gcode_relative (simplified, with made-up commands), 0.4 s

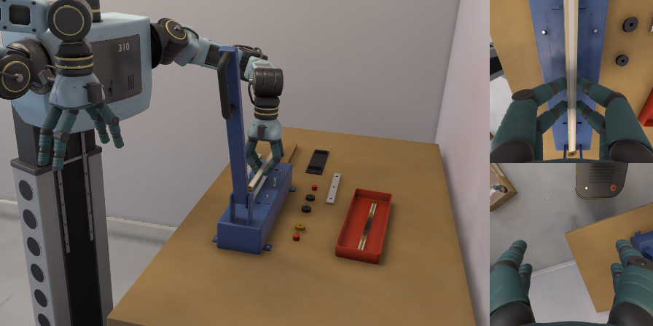R 329 -261 305, 0 0 -100, 0 100 0, 112, tips 19 -66 131, 19 66 131, -19 66 131, -19 -66 131. L 385 244 116, 1 -3 -100, 95 30 0, 4, tips 19 10 131, 19 -10 130, -19 -11 130, -19 11 130. Base. Camera 1034 -813 640, -51 77 -38, 82 57 3

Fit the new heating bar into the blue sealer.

T2 G91 G1 X-0.5 Y-1.6 Z-3.4 A-0.2 B-0.4 C1.0 S0.0
T2 M100 (thumb) 0.0 -1.0 -0.3
